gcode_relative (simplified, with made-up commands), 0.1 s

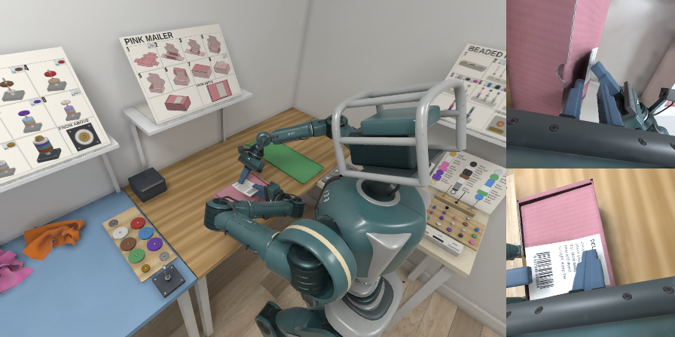R 533 -28 896, 0 59 -81, 100 -1 -1, 0. L 445 -31 907, 96 -2 -28, 28 0 96, 22. Base. Camera -52 540 1663, 52 -56 -65, -70 -71 5

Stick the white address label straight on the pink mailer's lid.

T2 G91 G1 X-4.5 Y0.9 Z2.2 A0.1 B0.8 C0.0 S22.2
